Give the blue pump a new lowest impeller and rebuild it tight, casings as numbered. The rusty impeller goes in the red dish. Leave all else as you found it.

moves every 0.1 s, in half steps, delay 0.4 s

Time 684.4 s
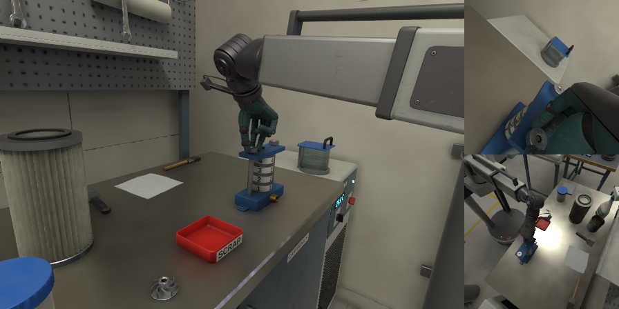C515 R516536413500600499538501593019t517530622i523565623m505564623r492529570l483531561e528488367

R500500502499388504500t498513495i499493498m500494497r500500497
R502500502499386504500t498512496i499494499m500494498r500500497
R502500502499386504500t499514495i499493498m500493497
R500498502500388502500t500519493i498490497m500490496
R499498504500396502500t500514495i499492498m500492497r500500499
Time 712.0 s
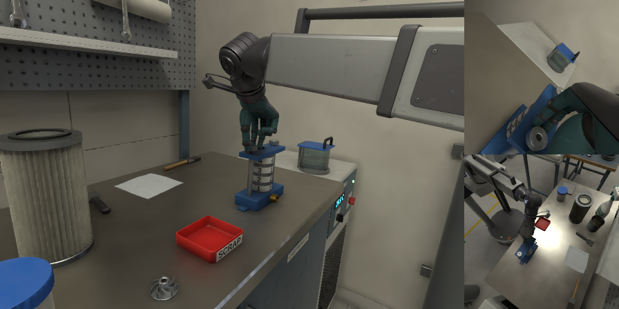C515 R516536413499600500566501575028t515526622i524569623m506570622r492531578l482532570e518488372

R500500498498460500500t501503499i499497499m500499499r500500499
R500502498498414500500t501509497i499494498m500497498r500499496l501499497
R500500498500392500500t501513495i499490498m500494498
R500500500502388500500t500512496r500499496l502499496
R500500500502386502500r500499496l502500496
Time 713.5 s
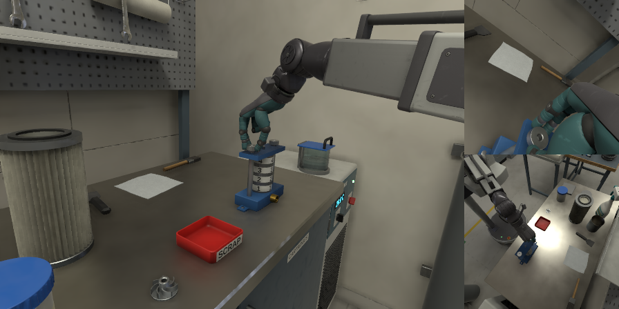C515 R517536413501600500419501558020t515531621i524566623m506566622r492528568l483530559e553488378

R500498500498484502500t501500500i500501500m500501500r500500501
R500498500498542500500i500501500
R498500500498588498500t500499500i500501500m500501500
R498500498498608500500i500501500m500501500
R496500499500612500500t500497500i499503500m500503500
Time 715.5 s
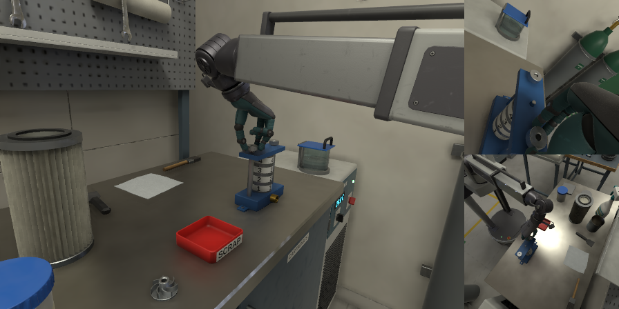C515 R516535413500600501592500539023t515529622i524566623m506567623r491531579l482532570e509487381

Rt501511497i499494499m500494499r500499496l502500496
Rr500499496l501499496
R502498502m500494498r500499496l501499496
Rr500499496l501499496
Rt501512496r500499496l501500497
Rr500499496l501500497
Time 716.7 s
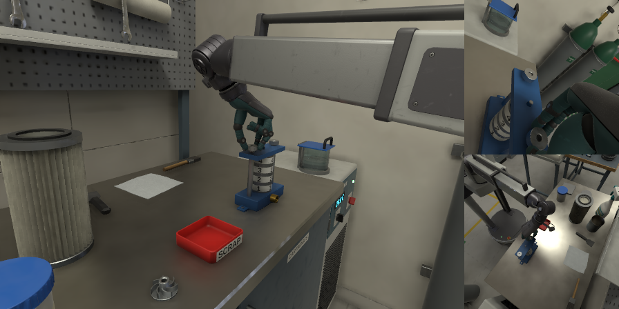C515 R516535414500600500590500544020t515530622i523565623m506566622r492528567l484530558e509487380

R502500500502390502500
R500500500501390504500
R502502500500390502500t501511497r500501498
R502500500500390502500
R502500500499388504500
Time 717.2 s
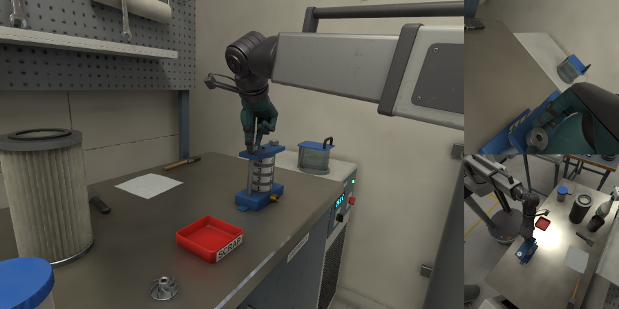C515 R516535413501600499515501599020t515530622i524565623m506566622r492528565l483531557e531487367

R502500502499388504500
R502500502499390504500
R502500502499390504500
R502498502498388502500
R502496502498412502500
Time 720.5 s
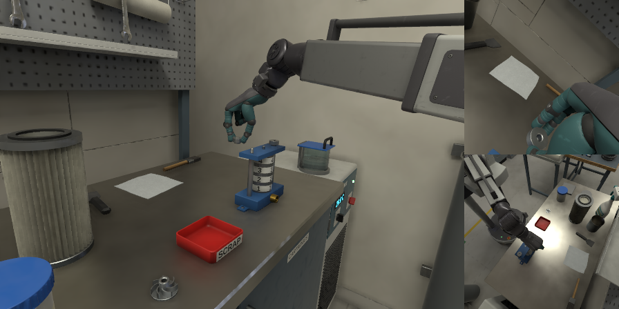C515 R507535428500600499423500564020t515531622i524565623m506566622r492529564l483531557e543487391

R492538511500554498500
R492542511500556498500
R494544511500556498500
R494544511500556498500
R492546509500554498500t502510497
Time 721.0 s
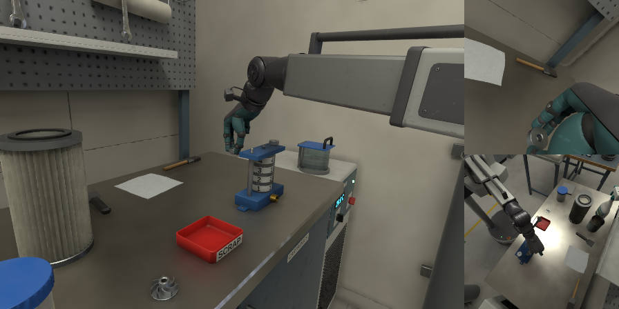C515 R505544431499600499464500593020t515531622i524565623m506566622r492529564l483531557e533495386

R494546509500554498500
R494546509500554498500
R492546509500556498500
R492546511500554498500
R494546509500548500500
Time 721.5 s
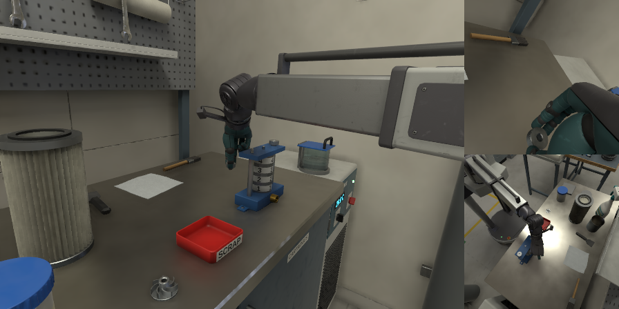C515 R503556433500600500514500599020t515531622i524565623m506566622r492529564l483531557e519505386

R496542507500540500500
R497538504500524500500
R498532502
R500522502
R500512502t500507498i500496499m500496499
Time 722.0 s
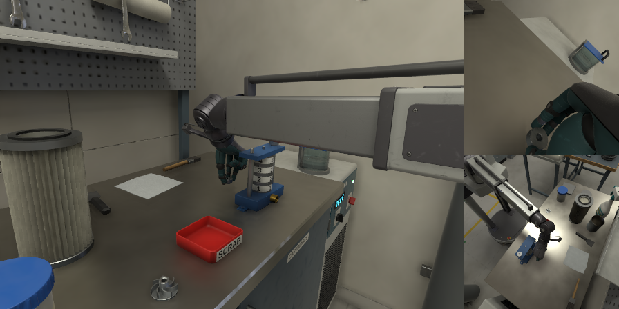C515 R502568435500600500556500583020t515531622i524565623m506566622r492529564l483531557e505516392

Rt500502500i500498500m500499500r500500499l501500500
R500502500t500499500i500501500m500501500r500500501l501500500
R500502500498498500500r499500500l500500501
Rt500499500i500501500m500501500r500500499l500500501
Ri500501500m500501500r500500499
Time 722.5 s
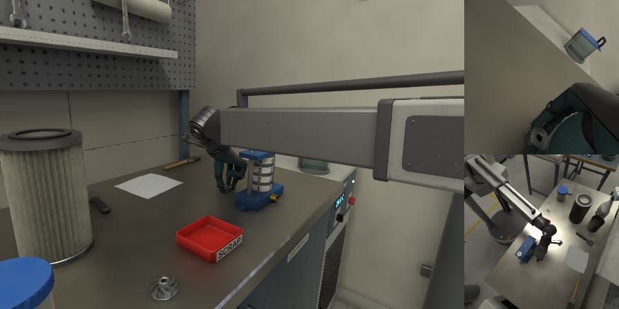C515 R501573436499600500559500581021t515530622i524565623m506566622r492529564l483531557e504520392

Rt500497500i500503500m500503500
Rt500492500i500507500m500507500r500500503l500500503
Rt500489499i500508499m500508500r499501507l500500505
Rt500490499m500505500r499501505l500499507
Rt500496500i500503500m500501500r499500503l500501508
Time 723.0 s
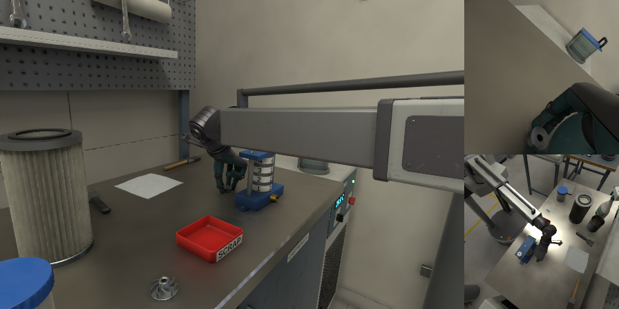C515 R501573436500600499559501581025t515528622i524567623m506569623r492529565l483531557e504520393

R500496500t500500501r500501503
R500478500t500502500r500501503l500501504
R500458502500502500500t500502500r500501503
R502436502500510500500r500501503l500501502
R502418500500518500500r500501503l500501502
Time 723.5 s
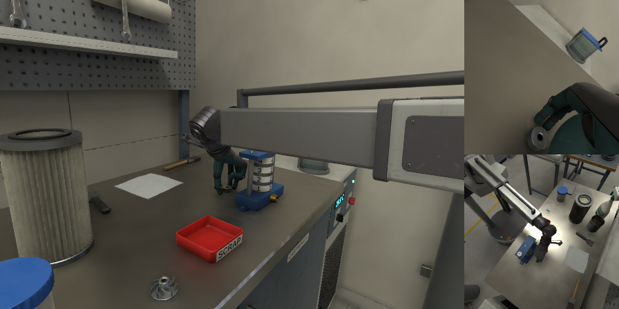C515 R501573435500600499559501581042t515518622i524576623m506575623r492530573l482531565e504520392

R500408500500526498500l500501502
R500402500500528498500l500501503
R504400501500530500500
R512400500500532500500
R530408502498536500500
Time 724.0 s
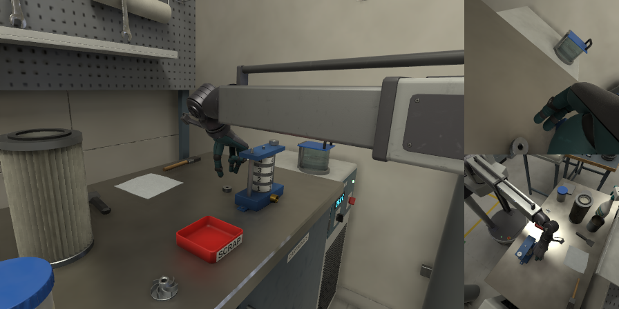C515 R502555436500600500568500573040t515520622i524576623m506575623r492531578l482532569e502504394

R550420504498538500500
R573442505498538498500
R589464504500536498500
R595484504500532500500
R593496505498528500500
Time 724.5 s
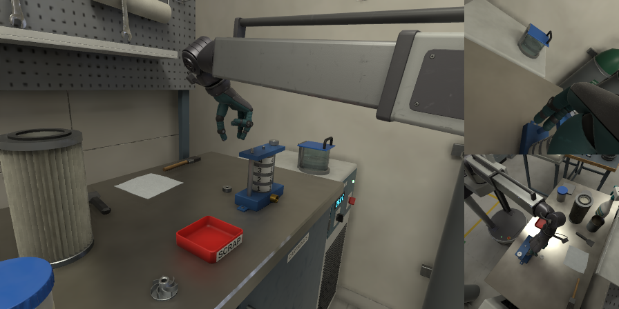C515 R508530436499600500587501549040t515520622i524576623m506575623r492532578l482532570e501482400

R573500505498522498500
R548502504500514498500
R524500501500508500500
hold
hold
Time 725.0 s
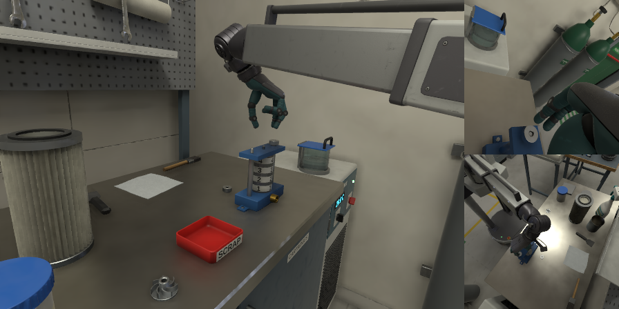C515 R531525437499600500597501522040t515520622i524576623m506575623r492532579l482532570e518478407

hold
R500518502
R500534502
R500540502
R500538500
R500532500
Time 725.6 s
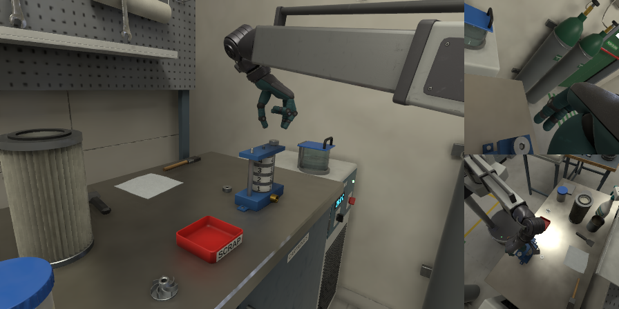C515 R534525437499600500598501519040t515520622i524576623m506575623r492532579l482532570e521479407

R500524502t500501500i500495499m500499500
R500514502t500505500i500492499m500496500
R500508500t500508500i500494500m500492500
Rt500510500m500491500
Rt500503500i500498500m500496500
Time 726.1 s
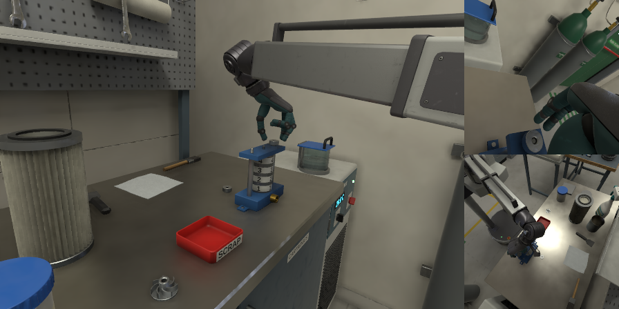C515 R534535437499600500598501519040t515520622i524575623m506575623r492532579l482532570e521487407

Rt500503500i500495500m500496500
Rt501508497i499495499m500496498r500499499
Rt503525490i498488497m499487495r500499496l501499497
Rt503528488i498487496m499485494l501499496
R500498500500492498500t503529487i498486496m499485494r500499496l502499496
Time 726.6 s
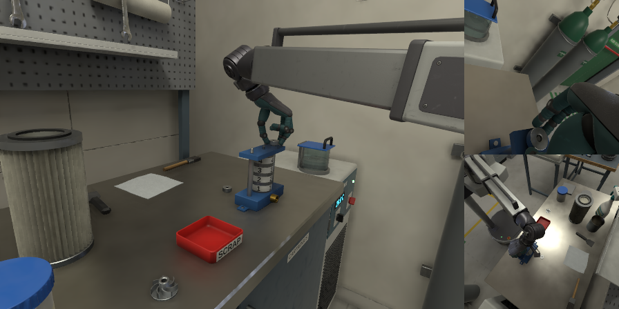C515 R534537437499600500598501519025t515528622i524568623m506567623r492532579l482532570e521488407

R500500500500454500500t503527488r500499496l502499496
R500500500500412502500t502527488r500499496l501499496
R500500498500392502500t501524490i499488497m500487495r500499496l501499496
R502500498502388500500t501525489m500486495r500499496l501499496
R502500498502388500500t501526488i498487496m500486494r500499496l501500497
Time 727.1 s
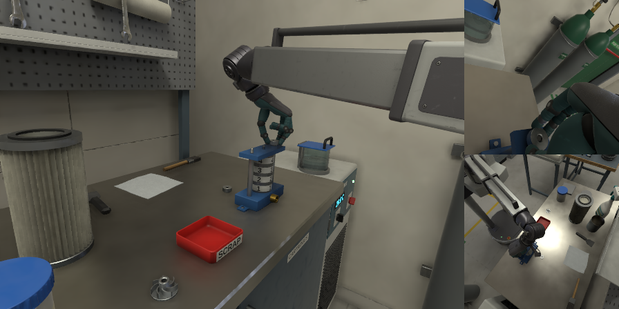C515 R533537437500600500595500533018t516531621i523564622m505565622r492530574l483531565e522488404

R502502498502388502500r500499496l500500498
R502502498502388502500t500523490i498489497m501488495r500499496l500500498
R502500498502388502500t500521492i499490498r500499496l500501498
R502500500500386502500m500489495r500500496
R502500500499386504500t500519492l500501499
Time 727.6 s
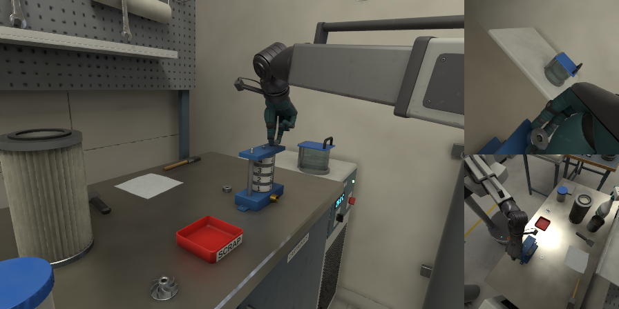C515 R533537436501600499522501598018t516531621i524564622m505564622r492529569l484530560e543488388

R502500500499388504500t500518494i498491498m499489496
R504500503499388504500t500516494i498492497m500490496r499501498
R504500503499386504500i498492498
R502498502499394504500t500512496i499494498m500492497
R502498502500434502500t500504499i500498500m500497499r501500500
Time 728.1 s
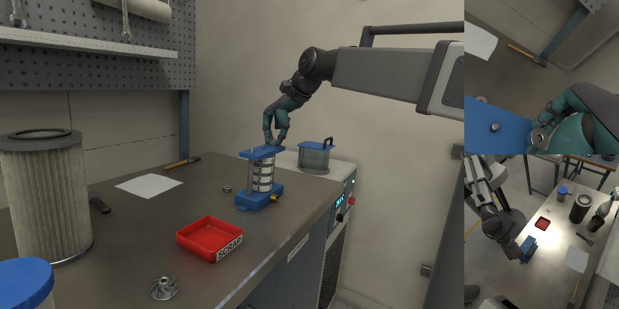C515 R534537436501600500428501569019t515531621i524564623m506566622r492528565l483531557e565488396

R502500502498484502500t500499500i501500500m499500500
R500500500498542500500m500501500
R498500500498588500500i499500500
R496500499498608500500t500499500i499501500m500501500
R498500502500612498500t500497500i499503500m500502500
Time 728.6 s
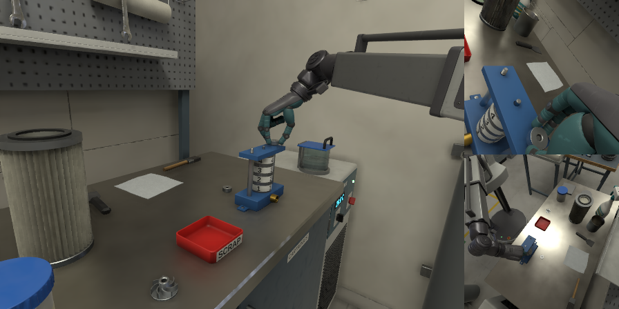C515 R534537436500600500400500508022t516530621i524566623m506567623r493529565l483531557e570488414

R498500502500612498500t500493500i500507500m500506499r499500503l500499504
R496500501502612498500i500507500m500505500r499499506l499500505
R496500501502612498500i500504500m500502500r499501509l499501509
R496500501502612498500t500498501l500501508
R495498503500614498500i500499500r499503506l500502507
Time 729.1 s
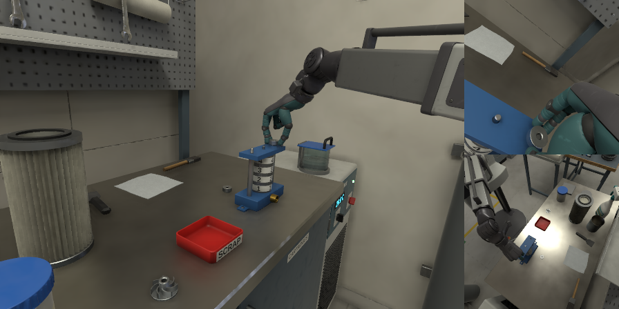C515 R534537436500600498446501584029t515526621i524570623m506571623r493529566l483531557e562488393

R497498504501614496500t500501501i500498500m500499500r499502504l500501506
R497498504501612496500t500505500i500495500m500495500l500501504
R497500504498612498500t500506500i500495500r500500501
R497500504498612498500t500505500i500495500m500495500
R499498504499606496500t500505500i500495500m500495500
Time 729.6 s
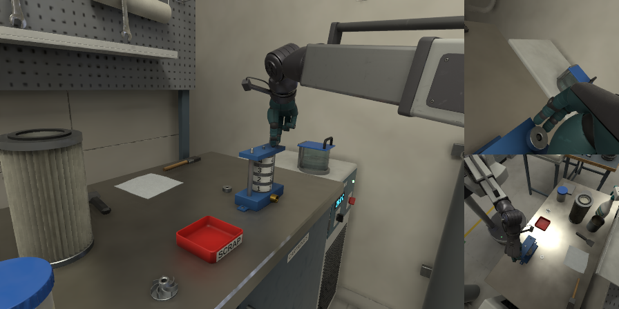C515 R534537436499600500544501590036t515522622i524573623m506573623r491531577l482532568e538488389

R498498502499568496500t500505498m500498499
R498500502498520498500t502520493i498490498m500490497r500499496l501500498
R500502500498460500500t504532485i497484495m499483492l501499496
R500500500498414502500t503525490i498487496m499486494r500499496l502499496
R500500498500394502500t502520492i499491497m500489495r500499496l502499496
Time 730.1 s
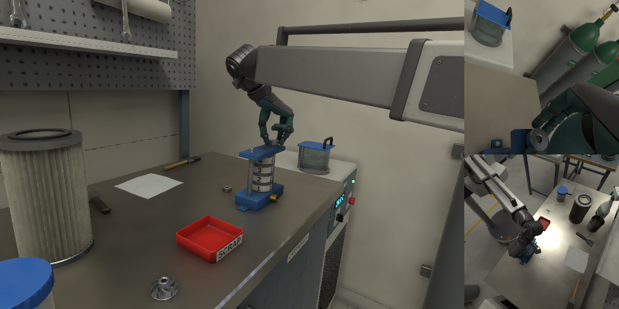C515 R534536437500600501598500522023t515529622i524565623m506567623r491531579l482532570e521488406

R500500498502388500500t501522491i499490497m501488495r500499496l501500496
R500500498502386500500t501524490i498489497r500499496l501499496
R500500500500388502500t501526488i498487496m500486494r500499496l501499496
R502500500500388502500t500525489r500499496l501500496
R502500500502386502500t500524489i498488496r500499496l500500497
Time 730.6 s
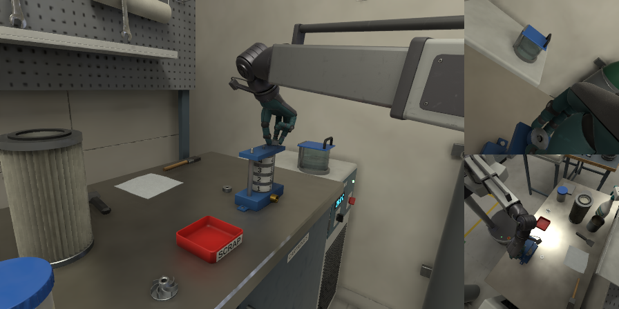C515 R534537437500600499560501580019t517531621i524564622m506565622r491530573l483531564e533488392

R502500498501386504500i498488497m499486495r500499496
R502500500501388504500t500524490r500500496l500500498
R502498500502388502500
R502498502500388502500t499522490m500486494r500500497
R502498502497386504500t498520492i499488497m500487495r500500497
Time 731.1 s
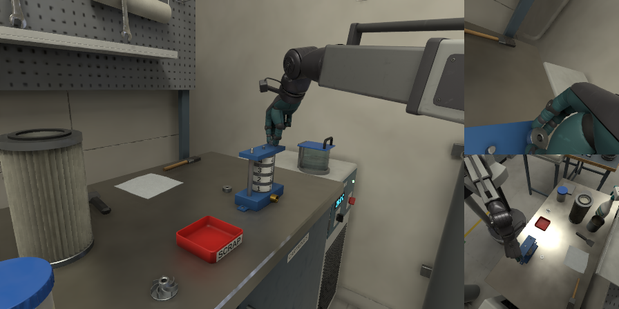C515 R534537436501600499461501592018t517532621i523564622m506566622r492528568l484530558e558488390

R502498502499394504500t498514495i499492498m500491497r500500498
R502498502500434502500t500505498i499498499m500497499r500501500
Rt501500500i499501500m500501500r500500501
Ri500501500
Rt500499500m500501500
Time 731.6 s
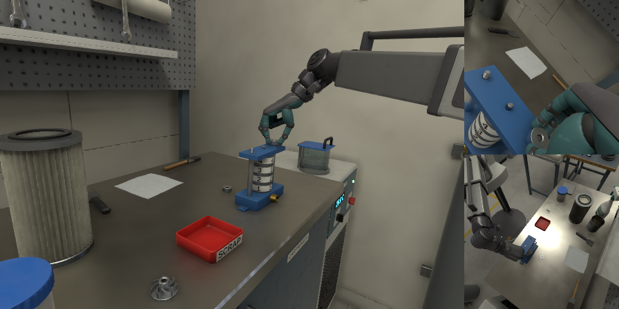C515 R534537436500600501401500516019t516531621i524564623m506566623r492528565l483531556e569488411

Ri500501500
Rt500497500i499502500m500503500
Rt499493500i499507500m500506500r500500503l500500503
Ri500508500r500501506l499500508
Rt498495500i500504500m501503500l499500507
R498500500500504500500m501499500l499502509
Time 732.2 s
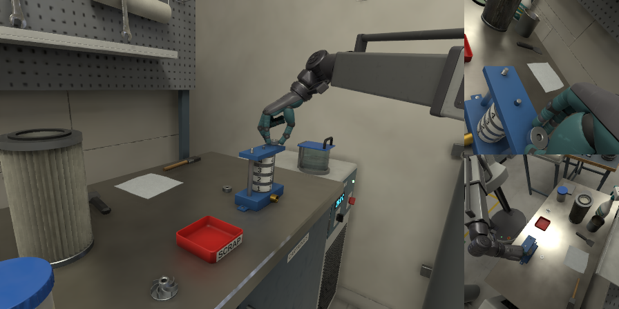C515 R535536436500600500400500507023t517530621i524567623m505569623r492528566l484530557e569488415

R498500500500540500500i500498500r500501503
R498502500498584500500m500499500r500501503l500501505
R496502499498606500500r499501503l500501504
R496500499500612498500r499501503l500501502
R496500499502612498500l500501502
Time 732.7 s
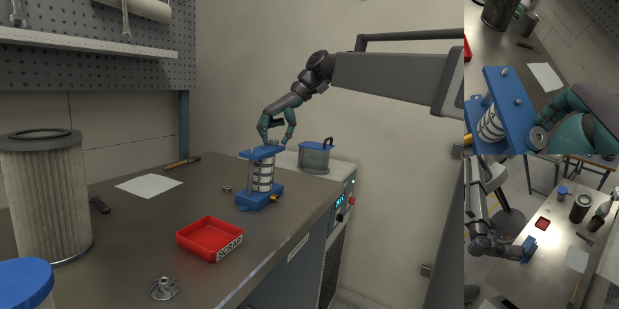C515 R534536437500600500401500511036t515523621i523574623m506574623r492529573l482531566e569488411

R496500501502612498500
R496500501502612498500
R497498504502612498500
R497498504501612496500
R497498504501612496500i500499500m500498500
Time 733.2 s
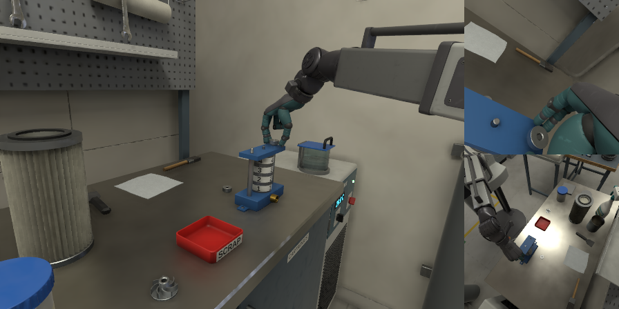C515 R534537436500600499453501588035t515522621i523573623m506573623r491531578l481532570e558489390

R498498502501612496500t500504501i500496500m500495500
R498500502500612498500i500496500m500495500
R497500504498612498500t500504500i500495500m500495500
R499498504499608496500t500505500i500495500m500495500
R500498502499572496500t500505500
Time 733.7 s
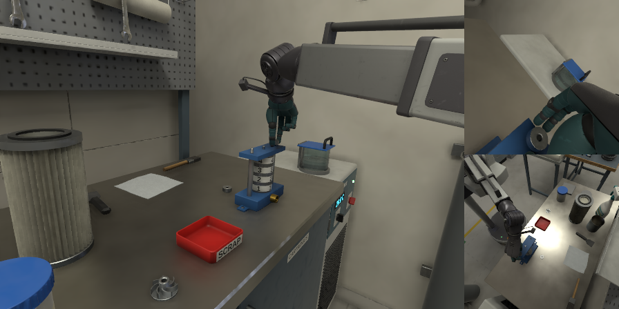C515 R534537437499600500551501586034t515523621i523572623m506572623r491531578l481532570e534488391

R500500500498526498500t500502499i500499500m500498499
R500500500498468500500t501510496i500496499m500493497r500499497l501499498
R500502500498418500500t501515494i499493498m500492496r500499496l502499496
R500500498500392500500t501512496i499495498m500493497r500499496
R500500498500388502500t500514495i499494498m500492497r500499496l502500496
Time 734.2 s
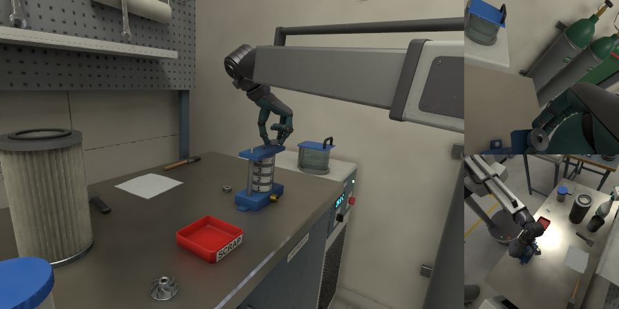C515 R534536437500600501598500521023t515528622i523565623m506566624r491531578l481532570e521488406

R500500498502388502500t500516495i499493499m499491497r500499496l502500496
R500500498502388502500t500518493i499491498m499490496r500499496l501499496
R502500498502386502500t500520493i499490498m499489496r500499496l501499496
R502500500502386502500r500499496l500499496
R502500500502388502500r500499496
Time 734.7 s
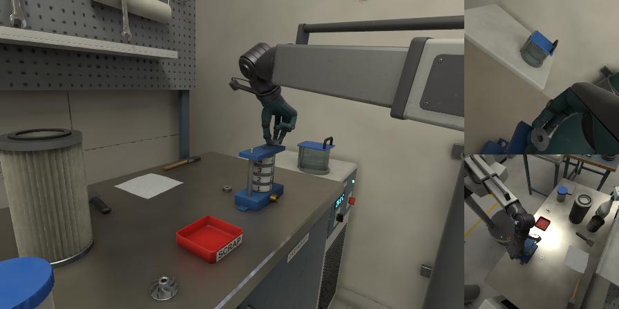C515 R533537437500600499553501585020t517530621i523564622m506565622r491530574l483531565e537488390

R502500500500388502500r500499496l500500498
R504498501499386504500t499519492r500500496l501501498
R504498503499386504500
R504498503499388504500
R502498502500392502500t499515495i499492498m500490497r500500498
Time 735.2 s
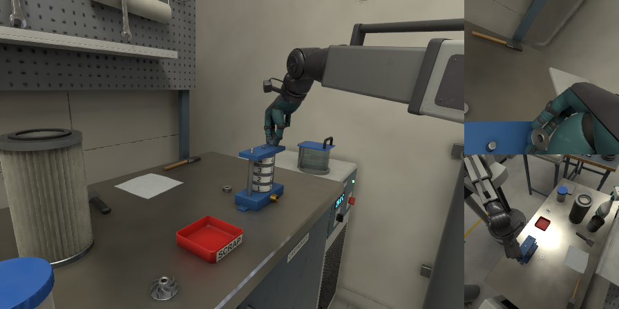C515 R534537436501600500454501589019t517531621i524564623m505565622r492528569l483530559e561488392

R501498504500430502500t500506498i499497499m500496498r500500499
R501498504500478502500t501500500i500501500m500501500r500500501
R500498502498536502500t499500500l500500501
R498500502498584500500t499499500i500501500m500501500
R498500500498606500500m500501500
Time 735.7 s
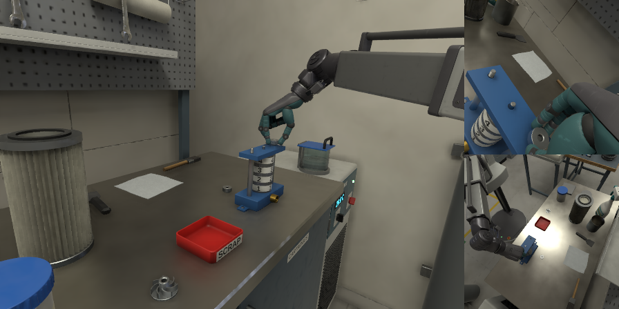C515 R534537436501600501401501511019t516530621i524564623m505565623r492528566l484531557e569488414

R498500500500612498500t500498500i500502500m500502500
R498500500500612498500t500494500i500506500m500506500r500500502l500500502
R496500501500612498500t499494500i499506500m500505500r500500503l499500508
R496500501502612498500i500504500m501503500l499500506
R496500501502612498500i500501500r500501503l500499506
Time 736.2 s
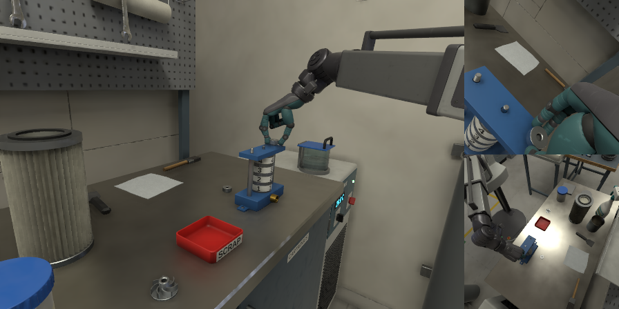C515 R534537436500600499422501562024t516529621i524568623m505568623r492528567l483531557e565488397

R497498504500612498500r500501503l500501506
R497498504501614496500t500501501i500499500m500498500r499503507l500502507
R497500504501614496500t500504501i500495500m500495500
R497500504499612496500m500495500
R497498504498612498500t500505500i500495500m500495500
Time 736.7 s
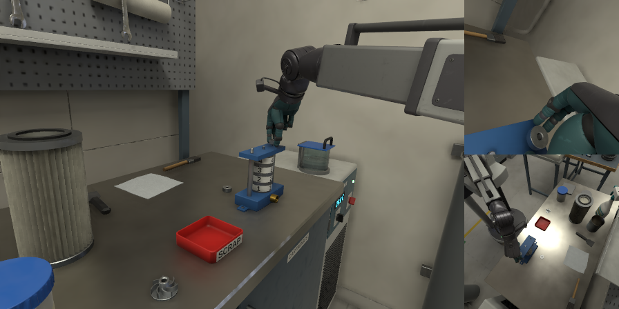C515 R534537436499600499512501599035t515523621i524573623m506573623r492529572l482530564e544488387

R497498504498608498500t499505500i500495500m500496500
R500500502498570498500t500504499i500498500m500498500r500500499
R500500500496528497500t501510497i499495499m500494498r500499497l501500498
Rt502518493i499492498m499489496r500499496l501499496
Rt502522491i498489497m499487495r500499496l502499496
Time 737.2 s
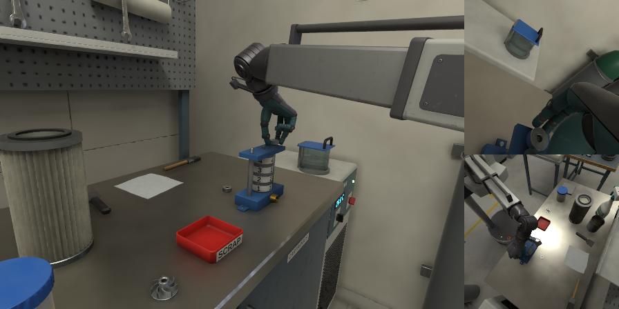C515 R534536437499600501591501541025t516527622i524567623m506567623r491532579l482532570e523488403

R500498500500496500500t501514495i499494498m500491496r500499496l502499496
R500500500500460500500t501515495i499493498m500490496r500499496l502500496
R500500500500416500500r500499496l501499496
R500500498500394500500t501517494r500499496l501499496
R500500500502388502500t501519493i498492498m500489496r500499496l500499496
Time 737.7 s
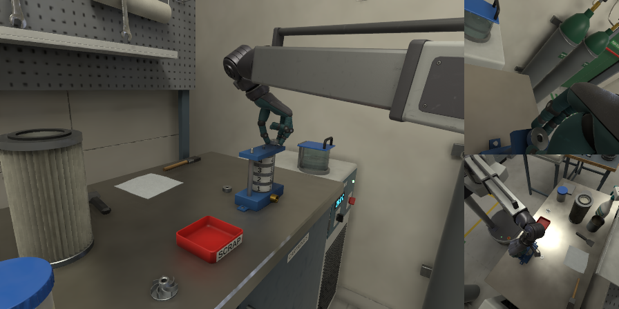C515 R534537437500600500598500521019t515531621i524564623m506566623r491531575l483531566e521488407

R500500500502388502500t501521492i498490498m500488496r500499496
R500500498502388502500t501522491m500487495r500499496
R500500500502388502500t500522491r500500496l500501499
R502500500502388502500t499521492r500500496l500501499
R502500500502388502500t499519493m499488496r500500496l500501499
